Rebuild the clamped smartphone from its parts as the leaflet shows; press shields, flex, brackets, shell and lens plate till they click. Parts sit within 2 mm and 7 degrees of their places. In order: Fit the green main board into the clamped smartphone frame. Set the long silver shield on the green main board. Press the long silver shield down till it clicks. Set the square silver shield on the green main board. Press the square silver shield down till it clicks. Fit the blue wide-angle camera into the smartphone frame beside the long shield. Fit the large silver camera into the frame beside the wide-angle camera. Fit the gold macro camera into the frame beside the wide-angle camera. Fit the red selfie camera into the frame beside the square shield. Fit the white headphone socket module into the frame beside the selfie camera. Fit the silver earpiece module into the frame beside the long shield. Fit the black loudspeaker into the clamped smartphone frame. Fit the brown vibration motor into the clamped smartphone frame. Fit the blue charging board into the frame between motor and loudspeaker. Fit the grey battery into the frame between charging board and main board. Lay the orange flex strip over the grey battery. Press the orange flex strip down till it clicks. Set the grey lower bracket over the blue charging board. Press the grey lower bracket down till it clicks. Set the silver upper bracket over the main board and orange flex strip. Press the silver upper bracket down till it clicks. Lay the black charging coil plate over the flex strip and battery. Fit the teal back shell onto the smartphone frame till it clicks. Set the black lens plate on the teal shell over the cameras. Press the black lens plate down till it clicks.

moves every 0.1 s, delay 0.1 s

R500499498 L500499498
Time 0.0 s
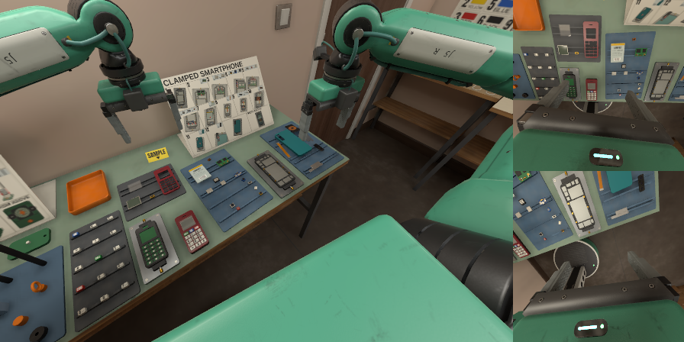C549 R541575348499600500589501545110e630535321 L438573343500600500590500544110e376530274

B500497501
L499499499 B499490502
B497481504
R502500500 B496472507
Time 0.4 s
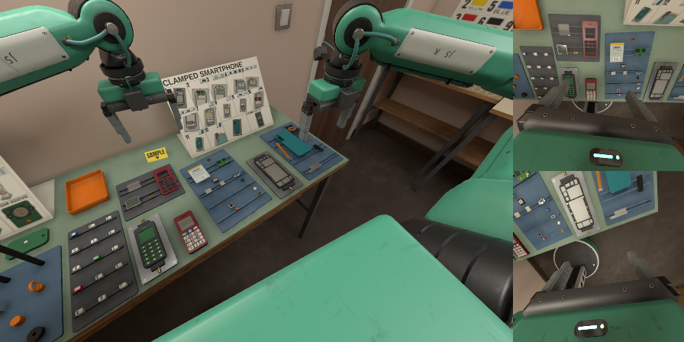C549 R542575348500600500589500545110e630535321 L438573344500600500590500544110e377530275

L503499499 B495462509
B493454511
B492448513
B492443514
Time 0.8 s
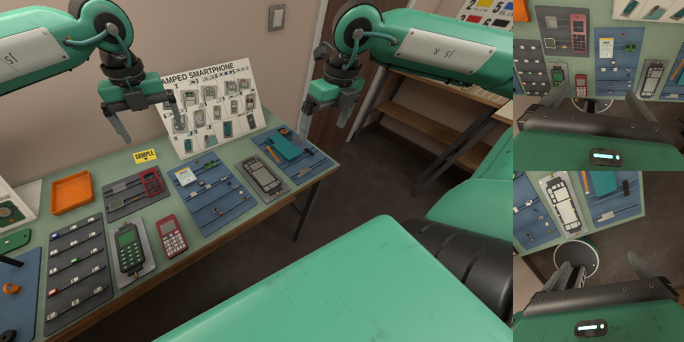C549 R541575348499600500589501545110e628535320 L438573343500600500590500544110e374530274

B492437514
B492434515
B491433516
B491433516
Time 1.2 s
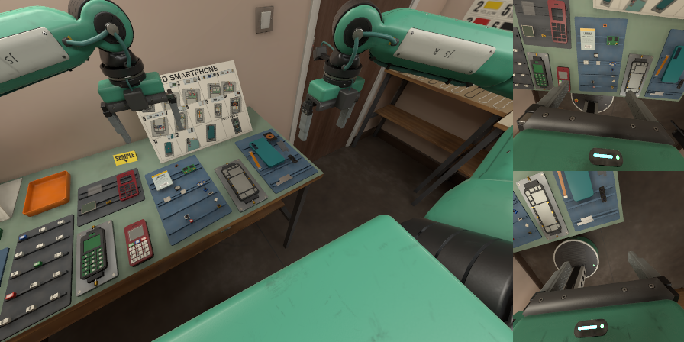C549 R541575348499600500589501545110e627535319 L438573344500600500590500544110e373530274

B492435515
B492438515
B492442514
B493446513
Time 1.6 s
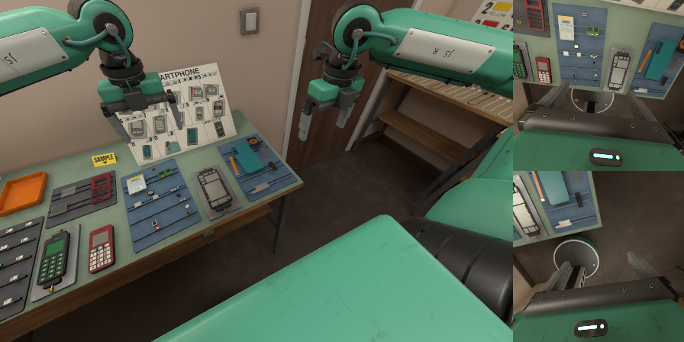C549 R541575348499600500589501545110e627535319 L438573343500600500590500544110e373530274

B494454511
B494461509
B495469507
B497478505
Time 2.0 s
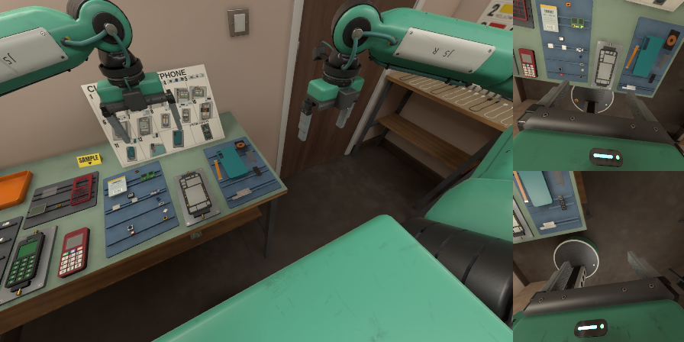C549 R541575348499600500589501545110e629535321 L437573343500600500590500544110e375530274

B499488503
hold
hold
hold
